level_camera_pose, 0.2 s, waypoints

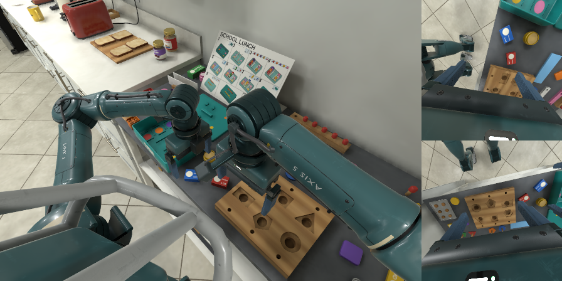R 53 429 247, 0 100 0, -70 0 72, 110. L -71 518 393, 0 100 0, 71 0 71, 110. Base. Camera 730, -3 74 67, 100 3 0
R513607312500600500430500572110 L482630348500600500571500571110 B500500500

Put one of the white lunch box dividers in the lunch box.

B496512493
